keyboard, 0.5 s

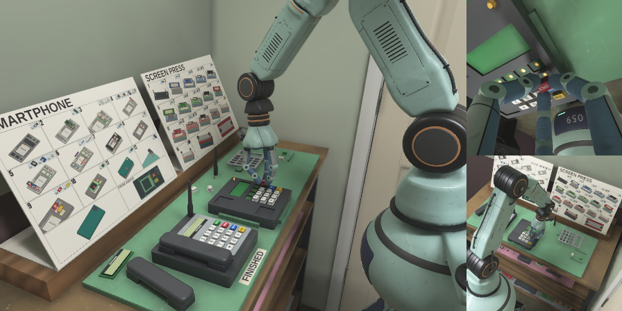R 93 458 861, 12 97 -22, 99 -10 11, 13, tips 0 -14 147, 12 7 147, -14 8 147. Base. Camera 526, 1 41 91, 100 -2 0

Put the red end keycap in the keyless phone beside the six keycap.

> d1 f6 k2 e2 l3 x13
